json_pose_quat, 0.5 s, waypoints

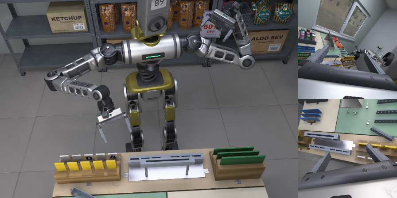R 462 -228 265, 52 22 -82, 24 -97 -11, 110. L 198 265 577, 74 -67 -7, -63 -73 28, 110. Base. Camera 1230 -187 1322, -67 9 -74, 16 99 -2
{"right": {"position": [0.462, -0.228, 0.265], "rotation": [0.086, -0.949, -0.100, -0.285], "gripper": 0.110}, "left": {"position": [0.198, 0.265, 0.577], "rotation": [0.333, 0.714, -0.161, 0.595], "gripper": 0.110}, "base": [0.000, 0.000, 0.000]}

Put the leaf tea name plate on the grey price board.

{"right": {"position": [0.452, -0.278, 0.208], "rotation": [0.006, -0.965, -0.025, -0.260]}}
